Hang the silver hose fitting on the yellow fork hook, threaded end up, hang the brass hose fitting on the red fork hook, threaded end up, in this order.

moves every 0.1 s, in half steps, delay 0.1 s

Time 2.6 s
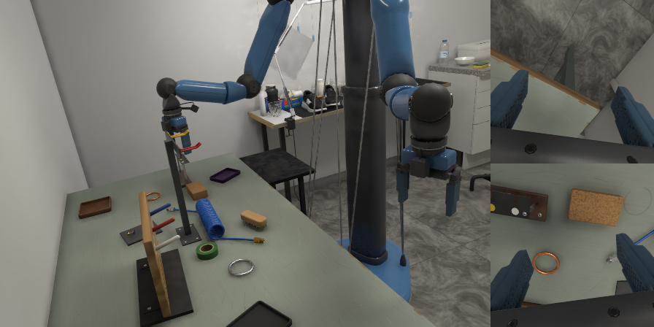C522 R427617585500600500566500424094e497572621 L587617434500600500566500425094e601570512

hold
B502501500
B506503500
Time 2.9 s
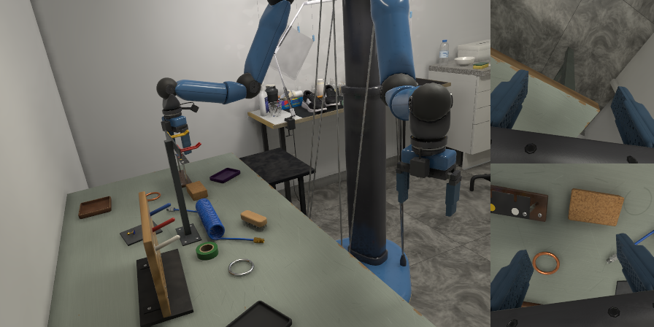C522 R427617585500600500566500424094e497572621 L587617434500600500566500425094e601570511

B513506500
B519508500
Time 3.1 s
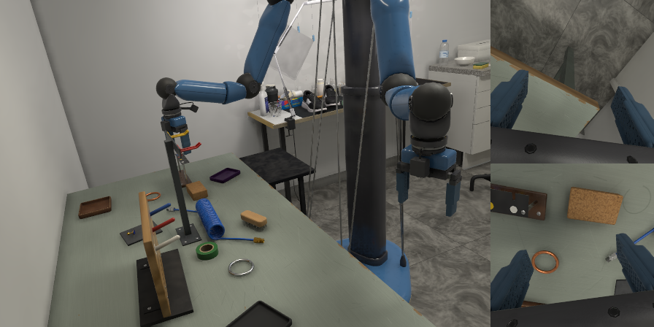C522 R426616583500600500566500424094e496572618 L586616432500600500566500425094e599570509

R498502494 L498504494 B524510500
B527512500
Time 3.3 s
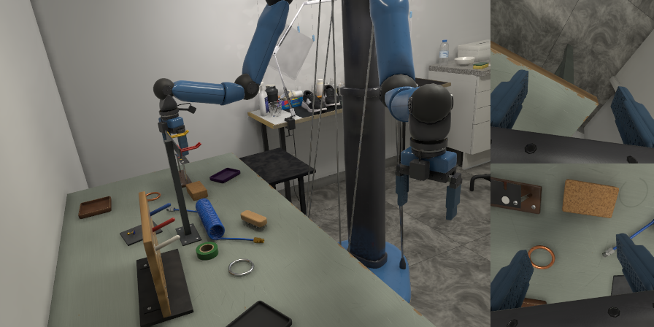C522 R424617578500600500566500424094e494572613 L583617426500600500566500425094e597570504

B529514500
B530514500
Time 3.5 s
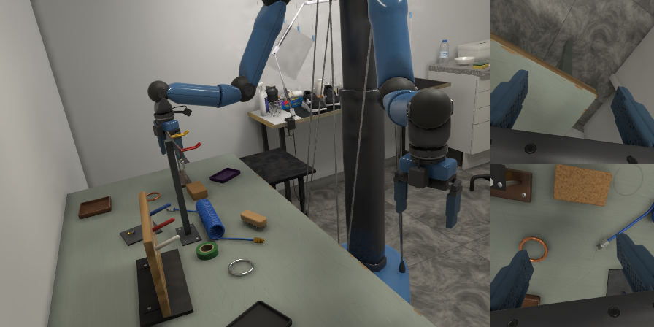C522 R420617571500600500566500424094e491572607 L580617419500600500566500425094e594570497

B530514501
B529513501
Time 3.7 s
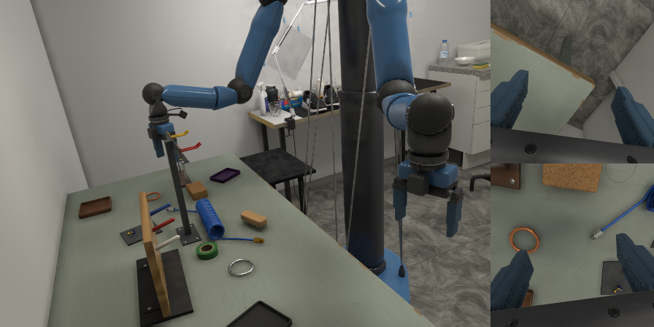C522 R417617564500600500566500425094e488572600 L577617413500600500566500425094e591570491

B526512500
B521510500
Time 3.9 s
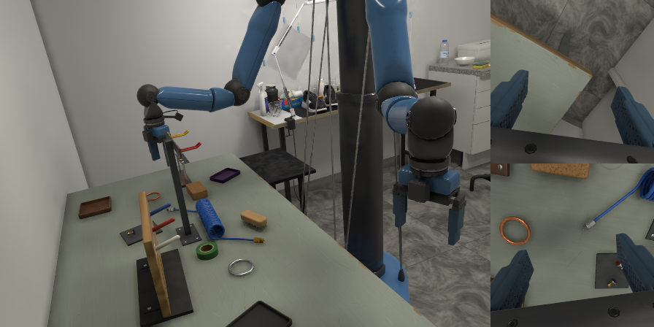C522 R415617558500600500566500425094e485572594 L575617407500600500566500425094e588570485

B516507500
B510504500
